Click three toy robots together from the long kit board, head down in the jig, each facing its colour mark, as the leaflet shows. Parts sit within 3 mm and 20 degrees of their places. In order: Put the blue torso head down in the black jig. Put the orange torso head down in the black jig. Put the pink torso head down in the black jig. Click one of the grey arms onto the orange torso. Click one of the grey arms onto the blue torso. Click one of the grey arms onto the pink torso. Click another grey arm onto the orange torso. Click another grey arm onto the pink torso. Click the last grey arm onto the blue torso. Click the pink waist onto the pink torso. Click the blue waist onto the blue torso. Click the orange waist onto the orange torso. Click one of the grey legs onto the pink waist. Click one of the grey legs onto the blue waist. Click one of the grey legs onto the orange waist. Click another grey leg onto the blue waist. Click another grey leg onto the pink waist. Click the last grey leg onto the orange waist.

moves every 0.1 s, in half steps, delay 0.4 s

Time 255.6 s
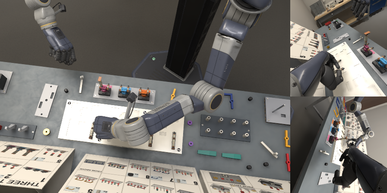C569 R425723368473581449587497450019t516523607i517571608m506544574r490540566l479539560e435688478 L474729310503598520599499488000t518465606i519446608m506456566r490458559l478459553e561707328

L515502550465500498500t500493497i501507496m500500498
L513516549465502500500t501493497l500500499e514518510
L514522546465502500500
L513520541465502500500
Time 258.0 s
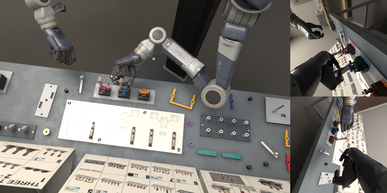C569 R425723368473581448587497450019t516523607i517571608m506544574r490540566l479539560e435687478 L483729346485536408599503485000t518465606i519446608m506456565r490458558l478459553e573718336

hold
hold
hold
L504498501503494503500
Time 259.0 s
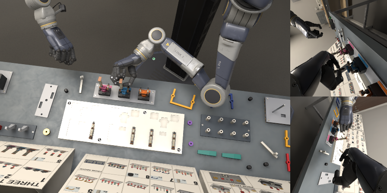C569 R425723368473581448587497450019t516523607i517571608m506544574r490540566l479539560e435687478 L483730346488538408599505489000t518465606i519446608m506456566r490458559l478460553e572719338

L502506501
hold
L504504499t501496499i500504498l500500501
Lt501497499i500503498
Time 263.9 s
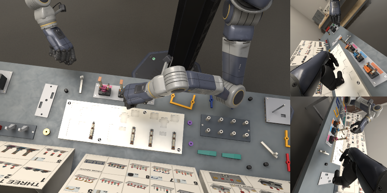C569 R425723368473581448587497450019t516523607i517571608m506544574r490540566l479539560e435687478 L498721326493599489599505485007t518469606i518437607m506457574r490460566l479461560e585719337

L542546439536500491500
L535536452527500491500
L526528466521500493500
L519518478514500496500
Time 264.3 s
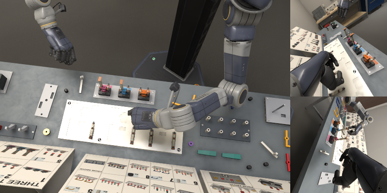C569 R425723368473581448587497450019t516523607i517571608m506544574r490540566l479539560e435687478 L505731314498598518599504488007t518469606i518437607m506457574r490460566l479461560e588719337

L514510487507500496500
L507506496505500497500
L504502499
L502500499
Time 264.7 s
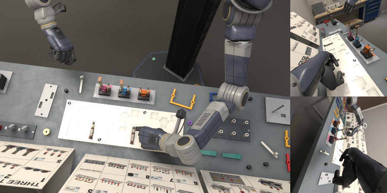C569 R425723368473581449587498450019t516523607i517571608m506544574r490540566l479539560e435687478 L512739305503593538599501488007t518469606i518437607m506457574r490460566l479461560e587715333

hold
hold
hold
hold
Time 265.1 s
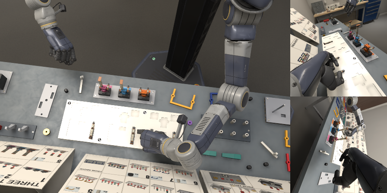C569 R425723368473581448587497450019t516523607i517571608m506544574r490540566l479539560e435687478 L514740304505591541599500488007t518469606i518437607m506457574r490460566l479461560e587714331

L501500502
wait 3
L499504504498502499500
L498510506496502501500
L501520504
L504528501
L502528501
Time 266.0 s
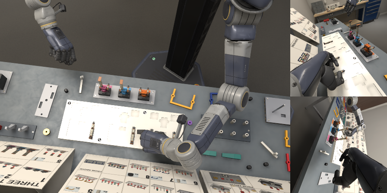C569 R425723368473581449587497450019t516523607i517571608m506544574r490540566l479539560e435687478 L514740304505591540599500488007t518469606i518437607m506457574r490460566l479461560e587714331

L502520501
L501510502
L501504502
hold
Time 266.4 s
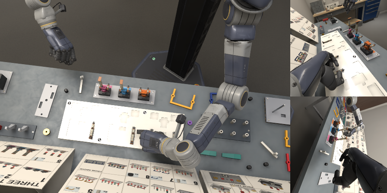C569 R425723368473581448587497450019t516523607i517571608m506544574r490540566l479539560e435687478 L513744304505592539599500487007t518469606i518437607m506457574r490460566l479461560e587715333

L502500501
hold
hold
Lt500496500i500504500
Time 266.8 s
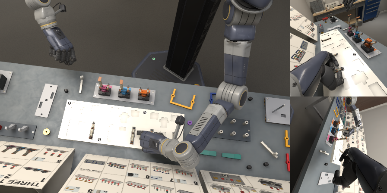C569 R425723368473581449587497450019t516523607i517571608m506544574r490540566l479539560e435687478 L513747304505592539599500487007t518469606i518437607m506457574r490460566l479461560e586716334

Lt500495500
Li500504500
Li501505500
hold
Lt500499500i501505500
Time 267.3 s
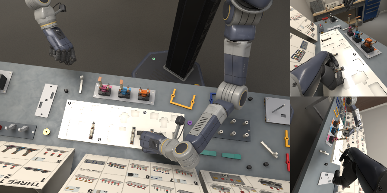C569 R425723368473581449587497450019t516523607i517571608m506544574r490540566l479539560e435687478 L513747304505592539599500487005t518468606i518439608m506457574r490460566l479461560e586716334

Lt500498500i500505500
Lt500501499i500501499
Lt500499498i500502498m500500499r500500498l500500499
Lt501497497i501503497m500500497r500500497l500500497
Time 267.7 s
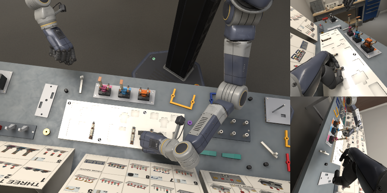C569 R425723368473581449587497450019t516523607i517571608m506544574r490540566l479539560e435687478 L513747304505592539599500487000t518464606i519444608m506457574r490460566l479461560e586716334

Lt501495498i501504498
Li501505498m500500497r500500497
Li500504498m500500497r500500497l501499498
Lt500498499i500502499m500500497l501499498
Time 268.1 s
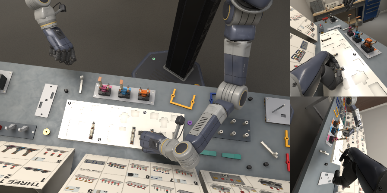C569 R425723368473581449587497450019t516523607i517571608m506544574r490540566l479539560e435687478 L513747304505592539599500487000t517465606i519445607m507457573r490460565l479461559e586716334

Lm500500497r500500497l500499498
L502498501r500499498l500500498
L502494501m500499498
L502486501
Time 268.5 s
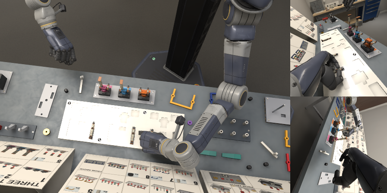C569 R425723368473581448587497450019t516523607i517571608m506544574r490540566l479539560e435687478 L513747304505592539599500487000t518465606i519445608m507457569r490460562l479460556e586716334

L501480502e503490488
L501478502
L502476501
L502478501
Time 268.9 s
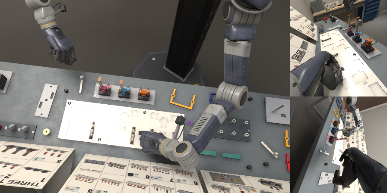C569 R425723368473581449587497450019t516523607i517571608m506544574r490540566l479539560e435687478 L513747304505592539599500487000t518465606i519445608m507456567r490459559l479460554e586716334

L501482502
L501490502
L502494501
hold
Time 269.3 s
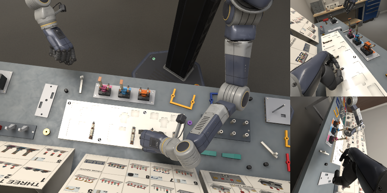C569 R425723368473581449587497450019t516523607i517571608m506544574r490540566l479539560e435687478 L513742304505592538599500487000t518465606i519445608m507456566r490459559l479460554e587714332

hold
hold
L498472508494500500500
L491442516484500499500
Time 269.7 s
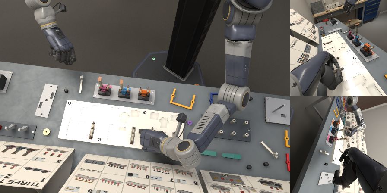C569 R425723368473581449587497450019t516523607i517571608m506544574r490540566l479539560e435687478 L513740304505592539599500487000t518465606i519445608m507456566r490459559l479460554e587714331

L486420527475500499500
L485410537469500499500t500497499i501504498r500499500
L486414548466498501500t500496499r499499499l500499499
L488430555465498500500t500495498m500500498e501486488
L490454557465500498500i501505497r500499498l500499498
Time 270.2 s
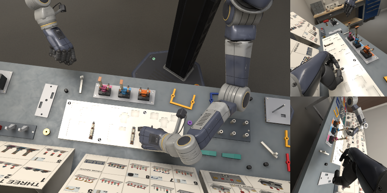C569 R425723368473581449587498450019t516523607i517571608m506544574r490540566l479539560e435687478 L512734305505594533599499487000t518465606i519445608m507456566r490459559l479460554e587713331

L493474560465500498500t500494497i501506497m500500498r500499498
L493496560465500498500m500499498r500499498
L492512558465500498500
L490520551463502500500i501507496
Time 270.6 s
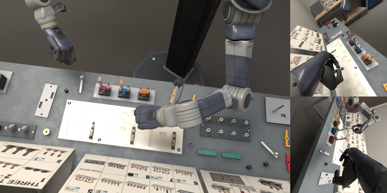C569 R425723368473581449587497450019t516523607i517571608m506544574r490540566l479539560e435687478 L509716314505600508599496489000t518465606i519445608m507456566r490458559l478459553e588711329

L489520547463502500500
L489514547464502502500i501506497r500499499
L492508550464502502500i501506496
L500506558463502504500t500496498i500504497
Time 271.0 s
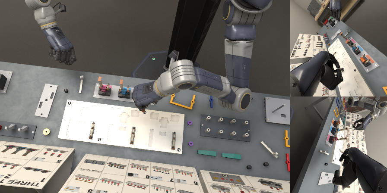C569 R425723368473581449587497450019t516523607i517571608m506544574r490540566l479539560e435687478 L507714326506598481599492491000t517464606i519446608m507455563r490458557l478459551e587712330

L505506564463504506500t500495498i500505497e480504503
L509512563465504507500e483504501
L511518555464502509500t501494497i501506496e486504504
L510522538464502509500i501507496e494500500
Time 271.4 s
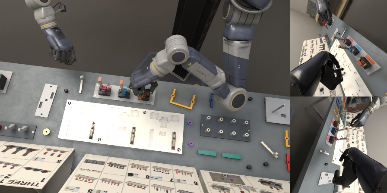C569 R425723368473581449587497450019t516523607i517571608m506544574r490540566l479539560e435687478 L504717335505589454599490492000t517464606i520446608m507455563r490457556l478459551e584715332

L505522520464502509500t501493497e498490491
L499522498464500510500e503482482
L493520479466500511500
L490516470471500506500
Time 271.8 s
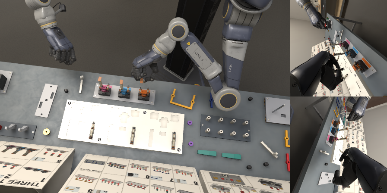C569 R425723368473581449587497450019t516523607i517571608m506544574r490540566l479539560e435688478 L505720348499573432599494492000t517465606i519445608m507455563r490457556l478459551e580716333

L490512470478500504500t501494497i501506496
L497520480487500502500t501496498i501504497
L502528494t501497499i501504498m500501502r500501501l500500501
L504524499m500501503r500501502
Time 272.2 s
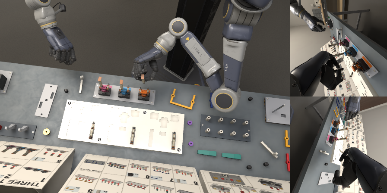C569 R425723368473581448587497450019t516523607i517571608m506544574r490540566l479539560e435687478 L504724348494552415600499492000t517465607i519446608m507455563r490457556l478459551e581713330

L504516501l501501502
L504510501m500500502r500501502
hold
L502502501
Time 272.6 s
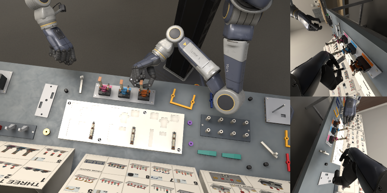C569 R425723368473581448587497450019t516523607i517571608m506544574r490540566l479539560e435687478 L503728343493542410600500492000t517465607i519446608m507455563r490457556l478459551e582710328

hold
hold
hold
hold
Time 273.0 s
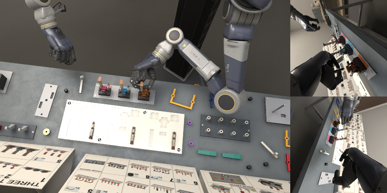C569 R425723368473581448587497450019t516523607i517571608m506544574r490540566l479539560e435687478 L503731343493542410600500492000t518465607i519446608m507456566r490458559l479460553e582710328

L505498504504498501500
L507500504508498502500
L506504502
L504506501
L502506501
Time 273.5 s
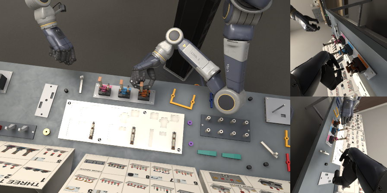C569 R425723368473581448587497450019t516523607i517571608m506544574r490540566l479539560e435687478 L503731343493543410600500492000t518465607i519446608m507456566r490458559l479460553e582710328

L502506501
L502506501
L504506501
L504506501
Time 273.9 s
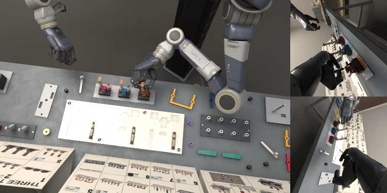C569 R425723368473581448587497450019t516523607i517571608m506544574r490540566l479539560e435687478 L504732344493545411600501493000t518465607i519446608m507456566r490458559l479460553e583711328

L502504501500498500500t501496498i501504497
hold
Li500503498
L502496499i500504497
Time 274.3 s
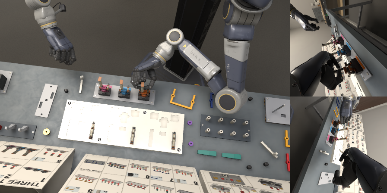C569 R425723368473581448587497450019t516523607i517571608m506544574r490540566l479539560e435687478 L504733344493545411600501493000t517465607i519446608m507456566r490458559l479460553e584711328

L502492499t501495498m500500499r500499499
L502490501t501496498i501503498
Lm500501500r499500500
Lr500500501
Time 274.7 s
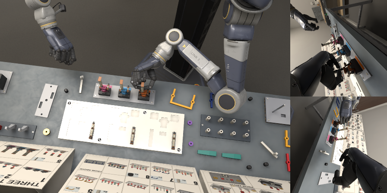C569 R425723368473581448587497450019t516523607i517571608m506544574r490540566l479539560e435687478 L504734344494545411600501494000t517465607i519446608m507455566r490458559l479460553e583711329

L504498501m500500501
hold
L502498501
hold
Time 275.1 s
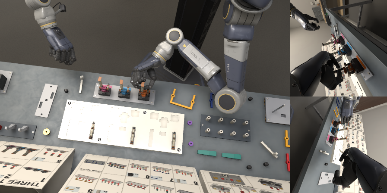C569 R425723368473581448587497450019t516523607i517571608m506544574r490540566l479539560e435687478 L504732344494545411600501494000t518465607i519446607m507456566r490458559l479460553e583711329

hold
R510498488501510496500t501504500i501496500 L502504501t500497499i500502499
R517498476505518491500t501505500i501495500 L502508501t500499500i500501500
R523496463505526489500i501495500 L504506501t500501500i500499500
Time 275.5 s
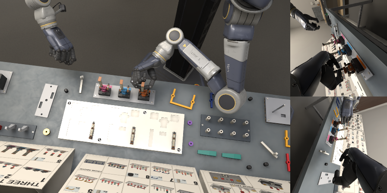C569 R425723368473581448587497450019t516523607i517571608m506544574r490540566l479539560e435687478 L504732344494545411600501494000t518465607i519446607m507456566r490458559l479460553e583711329

R525496455506532487500i500495500e477472471 Lt500502500i500498500
R530496452506534485500i500497500 L502500499t500504501i500496500
R530496454508534486500t500502500 Lt500506501i499492500m500500502r500500502l500500502
R530494454508534486500 L501498502t500503499m500501505r500502503
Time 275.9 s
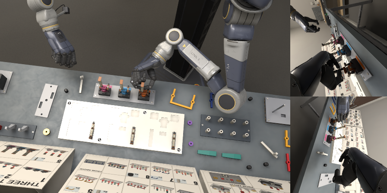C569 R427723364472584453581495442013t517527607i518567608m506544574r490540566l479539560e434687476 L504733344494545411600501494000t518465607i519446608m507456566r490458559l479460553e583711329

R528494454506534485500t500502499i501496499l500500499 L503496505t500501499i499495500m500500505r500501504
R528496454506536485500i500499500l500501500 L503490511m500500505r500502503l500500502
R530496454506536485500t500502499i500497499l500500499 L503482520r500501503
R529496456506536487500t500500501i499502500l500500501e489482437 L504474530r500500502
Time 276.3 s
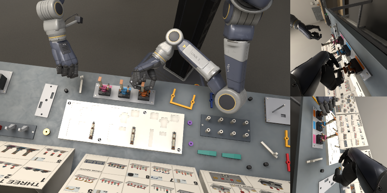C569 R433723354471589466563491423009t517529607i518563608m506544574r490540566l479539560e428680469 L504733343494545411600501494006t518470608i519440608m507456567r490458560l479460554e583711329

R529498458506536487500 L504472537500502500500m499500501r500500502l500500502
R528500460506534485500t500499500 L500488544504504499500
R530500461504534485500 L495508553507508498500
R531502463504536487500l500500499 L495522563513514498500l500501501
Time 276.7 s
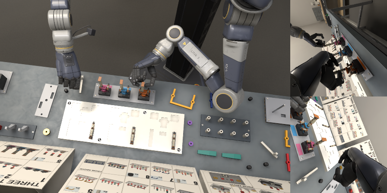C569 R438722344473594478540490409006t517531606i518561607m506544574r490540566l479539559e424674456 L504731347494545411600501494008t517469607i518437608m507456573r490460564l478460557e582713330

R531504465503538488500 L499528570518518495500l501501501
R533504466501536488500e511508439 L507528564522516490500
R535504466499536489500 L514526552525512486500
R534504468499536489500 L516522540523510486500
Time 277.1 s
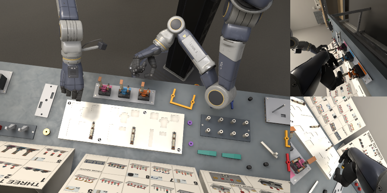C569 R445723336479597489514491401008t517531606i518563607m506544574r490540566l479539560e424674442 L503730357491549413599500489008t517469607i518437608m506456574r490460566l478460558e577717335

R535504471498536491500 L514516531517508490500
R535506471498538491500 L509510519510506495500
R535504471498538491500
R535504473496536493500e529506444
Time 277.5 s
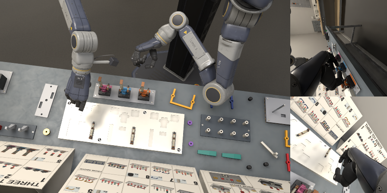C569 R452724328486599495485492401008t517531606i518563607m506544574r490540566l479539559e426677429 L504736370486564424597495478008t517469607i518437608m506456574r490460566l479461559e576721340

R536506475495536495500e533504443
R536506475495538495500e537508442
R538506476495538495500e541508443
R540506478493536496500
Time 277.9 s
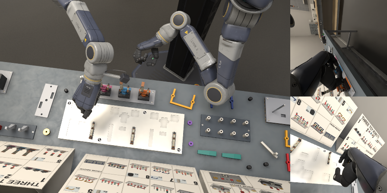C569 R459725321492600496457493410008t517531606i518563607m506544574r490540566l479539559e432680416 L506739374486569429596493474008t517469607i518437608m506456574r490460566l479461559e577722340

R539506480493536496500
R538510482495538496500
R538510482495538496500
R540512484493536496500
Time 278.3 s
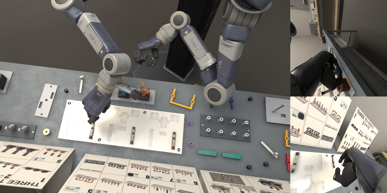C569 R467727315495600495433493426008t517531606i518563607m506544574r490540566l479539559e440681403 L506739374486569429596493474008t517469607i518437608m506456574r490460566l479461559e577721340

R539514486493536496500e553504461
R541516489493536494500
R541516489493536494500
R540520491493536496500
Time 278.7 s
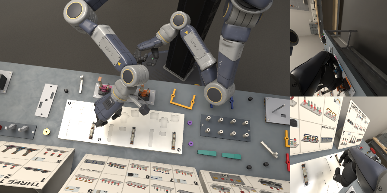C569 R476729311496600491415492448008t517531606i518563607m506544574r490540566l479539559e451684393 L506739373486569429596493474008t517469607i518437608m506456574r490460566l479461559e577721340

R538520492491536495500
R540520493491536493500
R539522495493536494500
R532518497493530494500
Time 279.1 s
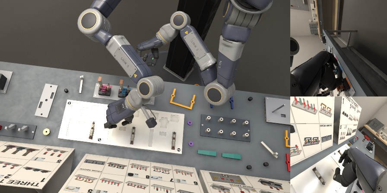C569 R484733308498599487404494474008t517531606i518563607m506544574r490540566l479539559e463686385 L506739373486569429596493474008t517469607i518437608m506456574r490460566l479461559e577721340

R523514498493522496500
R515510500497514497500
R510504501499508498500
R506500502499504498500
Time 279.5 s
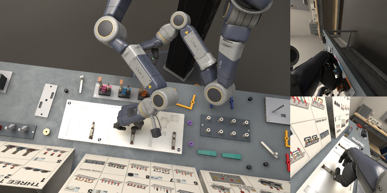C569 R493738305497598482400498501008t517531606i518563607m506544574r490540566l479539559e477687379 L506739373486569429596493474008t517469607i518437608m506456574r490460566l479461559e577721340

R501500502498502499500
hold
hold
R501498502
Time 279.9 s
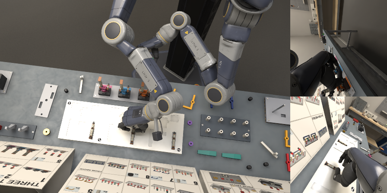C569 R496740305498598480401500511008t517531606i518563607m506544574r490540566l479539559e483688378 L506739373486569429596493474008t517469607i518437608m506456574r490460566l479461559e577721340

hold
hold
R499498502
R497498503 L499498504
L497500503
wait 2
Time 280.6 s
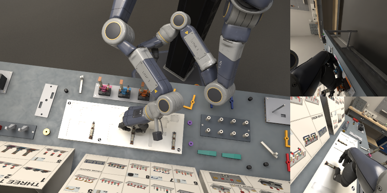C569 R496740305498598479401500512008t517531606i518563607m506544574r490540566l479539559e483688378 L506739373486569429596493474008t517469607i518437608m506456574r490460566l479461559e577721340

hold
R499504504
R499510504502500501500
R499520502e507500498
R501528502e506502500
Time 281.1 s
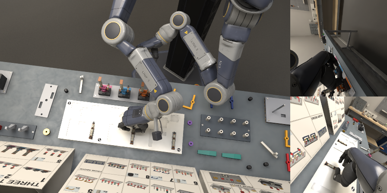C569 R496740305498598479401500512008t517531606i518563607m506544574r490540566l479539559e483688378 L506739374486569429596493474008t517469607i518437608m506456574r490460566l479461559e577722340

R499524502
R501518502
R499510504
R499504504
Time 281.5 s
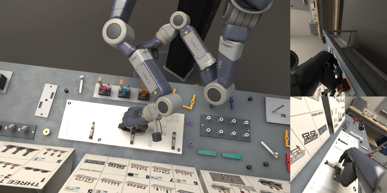C569 R496744305497598480401500512008t517531606i518563607m506544574r490540566l479539559e484688378 L506739374486569429596493474008t517469607i518437608m506456574r490460566l479461559e577722340

hold
hold
hold
Rt500505500i500495500
